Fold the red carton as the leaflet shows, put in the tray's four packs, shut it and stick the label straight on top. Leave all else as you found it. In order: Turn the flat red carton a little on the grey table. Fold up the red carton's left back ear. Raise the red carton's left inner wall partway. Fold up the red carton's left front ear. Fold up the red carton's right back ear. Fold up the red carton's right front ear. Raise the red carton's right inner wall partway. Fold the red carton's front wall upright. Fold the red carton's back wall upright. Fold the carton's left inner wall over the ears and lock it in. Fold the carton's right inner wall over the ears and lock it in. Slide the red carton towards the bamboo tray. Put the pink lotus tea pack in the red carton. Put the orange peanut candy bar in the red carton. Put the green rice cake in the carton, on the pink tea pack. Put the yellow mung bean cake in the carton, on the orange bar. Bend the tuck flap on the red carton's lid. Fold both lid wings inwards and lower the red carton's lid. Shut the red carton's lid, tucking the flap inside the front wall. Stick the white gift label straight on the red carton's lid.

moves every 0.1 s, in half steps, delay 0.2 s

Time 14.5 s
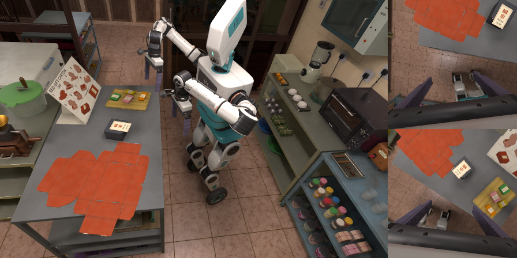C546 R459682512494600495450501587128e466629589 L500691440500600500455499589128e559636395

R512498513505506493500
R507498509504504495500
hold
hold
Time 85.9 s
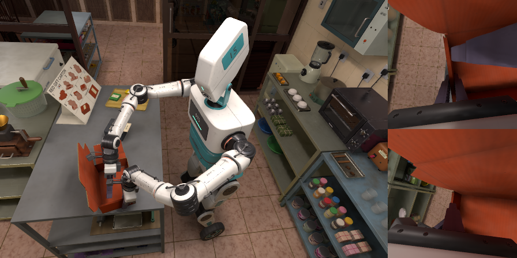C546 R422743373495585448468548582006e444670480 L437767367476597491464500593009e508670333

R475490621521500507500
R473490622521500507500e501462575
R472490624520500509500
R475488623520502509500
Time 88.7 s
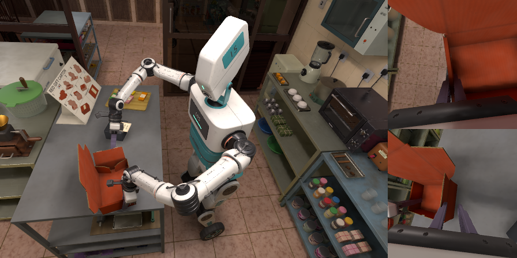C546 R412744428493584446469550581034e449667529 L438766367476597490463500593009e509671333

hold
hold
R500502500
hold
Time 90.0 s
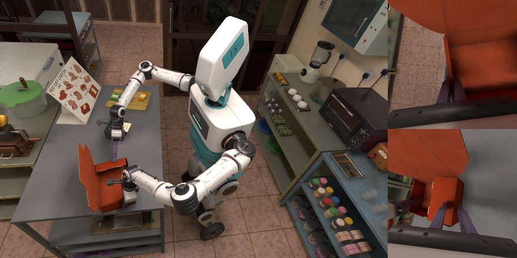C546 R415750422493585447468548582034e446667522 L437767367476597490463500593009e508671333

R501512496537500515500
R500510500537500515500
R500512500537500515500
R500520500532502512500
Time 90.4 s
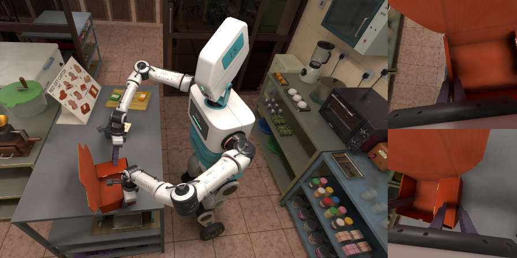C546 R415751420483594472464520591034e443659507 L437767367476597490463500593009e508671333

R501526503524502509500
R502532505515500505500e500500458
R506540506
R504542508502500501500
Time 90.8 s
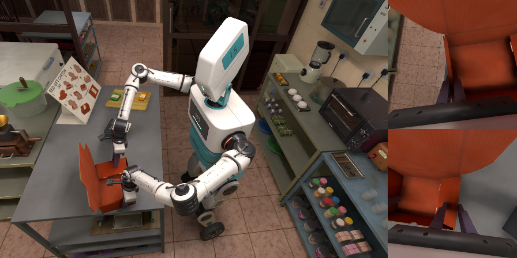C546 R416755420476596489463501593034e443657494 L437767368476597491463500593009e508671333

R500540511
R495532513 L501500498
R495524513
R497514509
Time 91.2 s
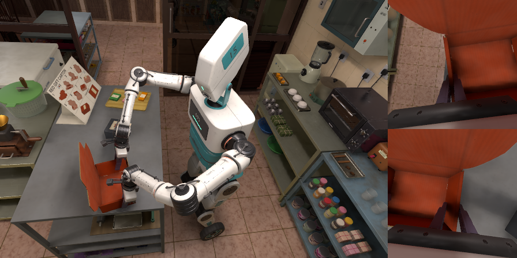C546 R416762422476596490463500593034e443660493 L437767368476597491463500593009e508671333

hold
hold
R497502508503500499475
R498496510
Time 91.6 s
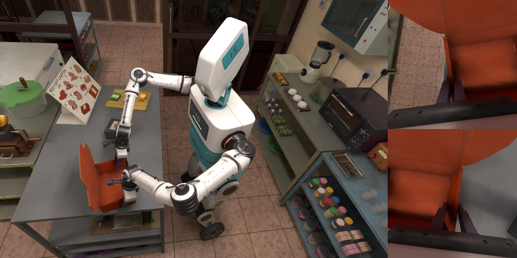C546 R416764422476596489463501593034e442661494 L437766368476597491463500593009e508671333

R498492510
R499488508
hold
hold
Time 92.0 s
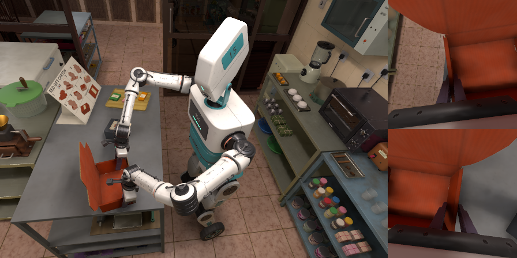C546 R416763423477597489463502593027e443660495 L437766369476597492464499593009e508671333

hold
hold
hold
hold
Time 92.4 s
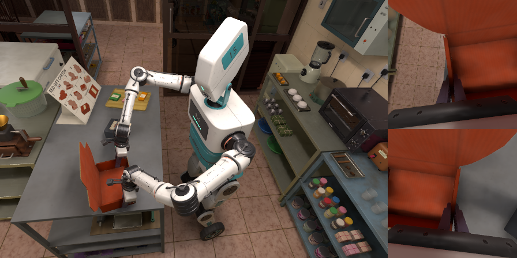C546 R416762424476597490463500593010e443660495 L437766368476597491464499593009e509671333

R500508500
R500516500
R499520502
R499524502
R499524502502500501500
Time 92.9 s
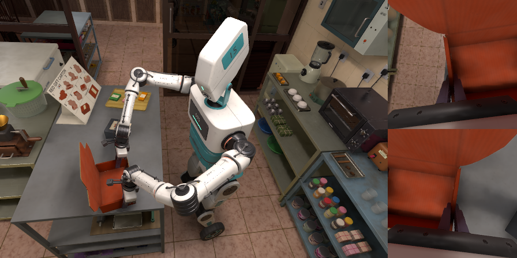C546 R416763424476597490463501593010e442661495 L437766368476597491463500593009e508671333

hold
hold
R501514503
hold
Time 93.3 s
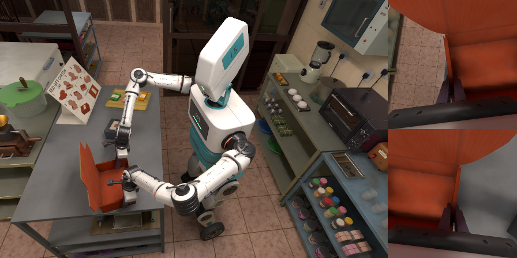C546 R416765423475596490463500593010e442662494 L438767368476597491463500593009e509671333

hold
R501516503501500498497
R501518503
R501520503503500499508
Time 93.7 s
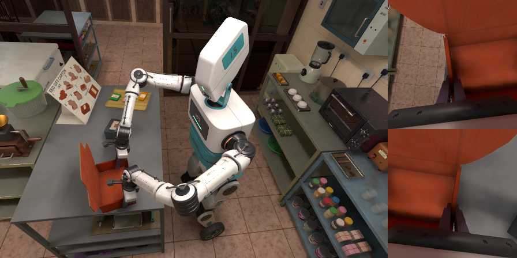C546 R416766423475596490463500593010e442663494 L438766368476597491463500593009e509671333

R501522503503500499508 L498500499500500500500
R501522503501500498508e498524506
R501524503e498524506
Re499520504
